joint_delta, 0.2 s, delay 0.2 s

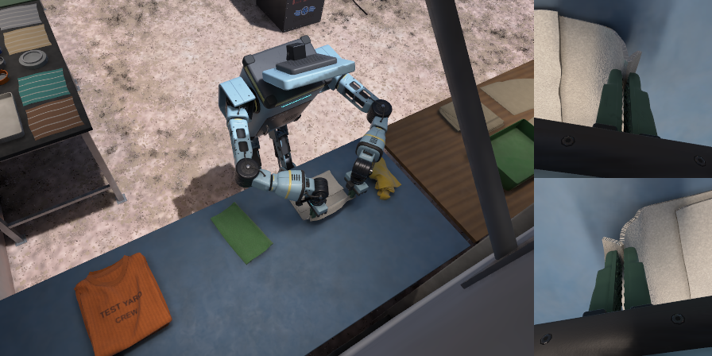R joints 104 28 -92 83 81 -82 -30, 563 -144 888, 5 0 -100, -100 7 -5, 5. L joints 107 18 -96 76 84 -80 -34, 571 79 890, 6 0 -100, 100 -6 6, 4. Torso joints 443. Base. Camera 1058 -807 2323, -45 34 -83, 53 85 6

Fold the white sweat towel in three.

R515560485692420504641502 L527573476707424525648498 B500500500
